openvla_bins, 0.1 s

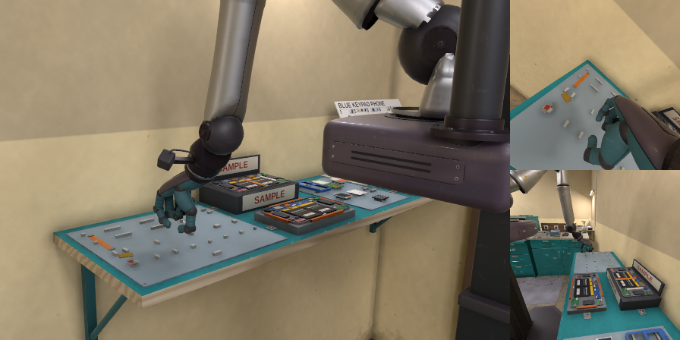R -157 122 905, -2 98 21, -75 -15 64, 16, tips 17 25 106, 17 69 108, 6 44 74, -10 40 66, -21 39 60. Base. Camera 355, 3 -98 -21

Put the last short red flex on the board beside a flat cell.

117 132 116 128 128 128 42 128 128 128 128 128 128 128 128 128 128 128 128 128 128 128 128 128 128
